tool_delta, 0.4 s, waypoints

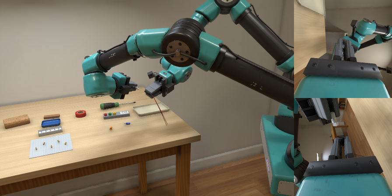R 3 351 1025, -74 30 -61, 3 91 41, 12. L -74 327 1051, 64 25 73, 34 -94 2, 9. Camera 535, -1 34 94, 100 3 0

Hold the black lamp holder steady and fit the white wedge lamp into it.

R499498501500500500488 L494506521494502508492
